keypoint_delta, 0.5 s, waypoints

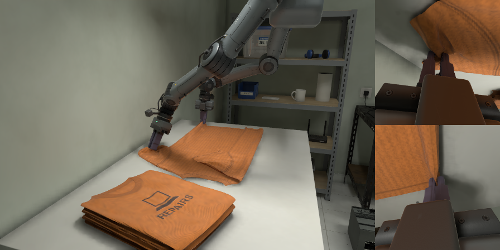R 92 425 1641, -5 100 1, -94 -5 33, 3. L -149 433 1235, -36 91 -22, 51 0 -86, 13. Base. Camera 459, 0 26 97, 100 -1 0

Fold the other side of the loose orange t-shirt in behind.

R501500499494500503502500500 L497496503510500487495501509 B500500500
